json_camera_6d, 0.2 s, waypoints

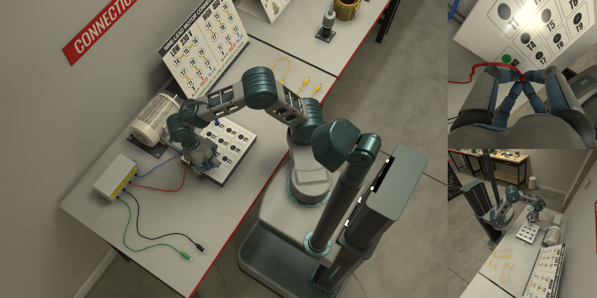R -48 54 1597, 35 46 82, 79 33 -52, 9, tips 0 -18 156, 18 0 156, 0 9 152, -9 0 152. Base. Camera 1539, -5 -46 -89
{"arm": {"position": [-0.048, 0.054, 1.597], "rotation": [0.505, -0.826, 0.249, 0.789, 0.325, -0.522], "gripper": 0.009, "thumb": [0.000, -0.018, 0.156], "index": [0.018, 0.000, 0.156], "middle": [0.000, 0.009, 0.152], "ring": [-0.009, 0.000, 0.152]}, "base": [0.000, 0.000, 0.000]}

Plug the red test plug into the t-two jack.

{"arm": {"position": [-0.055, 0.018, 1.609], "rotation": [0.578, -0.809, 0.107, 0.778, 0.507, -0.371], "gripper": 0.000, "thumb": [0.000, -0.002, 0.147], "index": [-0.008, 0.000, 0.140], "middle": [0.000, -0.008, 0.141], "ring": [0.007, 0.000, 0.141]}, "base": [0.000, 0.000, 0.000]}
